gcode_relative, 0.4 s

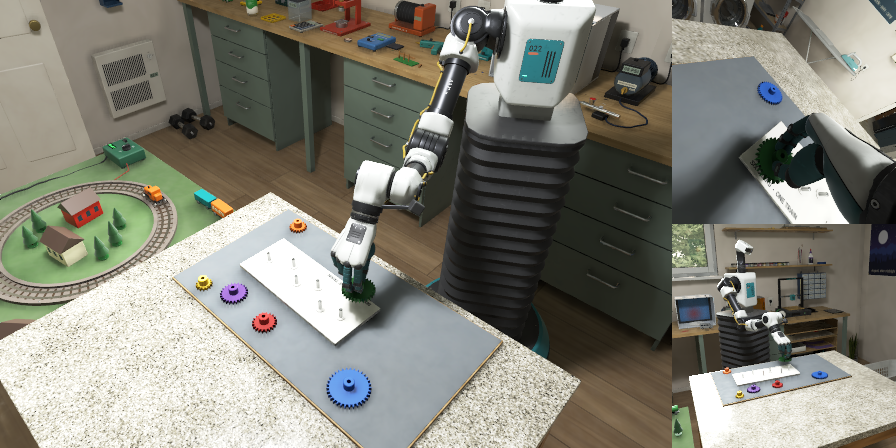R 633 -343 93, 1 0 -100, 98 -22 1, 15, tips 15 31 124, 23 61 125, 6 61 125, -10 42 56, -22 42 51. Base. Camera 1391 -194 869, -76 -20 -62, -24 97 -2

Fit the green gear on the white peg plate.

G91 G1 X-20.8 Y-78.2 Z-5.7 A0.5 B-0.1 C-11.3 S0.3
